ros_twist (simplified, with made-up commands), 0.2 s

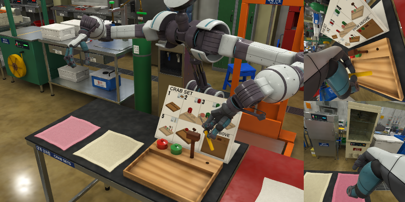R 670 -202 1197, 7 42 -91, 100 3 9, 58, tips 21 19 153, 30 97 155, 5 98 155. L 497 587 1054, 67 -10 -73, 45 85 29, 0, tips 24 -43 133, 27 -71 135, 9 -55 82. Base. Camera 1249 1218 1695, -54 -71 -45, -80 61 -1

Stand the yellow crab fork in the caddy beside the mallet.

right_twist: {linear: {x: 0.000, y: 0.000, z: 0.000}, angular: {x: 0.00, y: 0.00, z: 0.00}}
right_gripper: {position: 0.058}
right_thumb: {thumb_x: 0.000, thumb_y: 0.000, thumb_z: 0.000}
right_index: {index_x: 0.000, index_y: 0.000, index_z: 0.000}
right_middle: {middle_x: 0.000, middle_y: 0.000, middle_z: 0.000}
left_twist: {linear: {x: -0.111, y: 0.021, z: -0.108}, angular: {x: -0.57, y: -0.27, z: 0.37}}
left_gripper: {position: 0.000}
left_thumb: {thumb_x: 0.000, thumb_y: 0.000, thumb_z: 0.000}
left_index: {index_x: 0.000, index_y: 0.000, index_z: 0.000}
left_middle: {middle_x: 0.000, middle_y: 0.000, middle_z: 0.000}
cmd_vel: {linear: {x: 0.000, y: 0.000}, angular: {z: 0.00}}
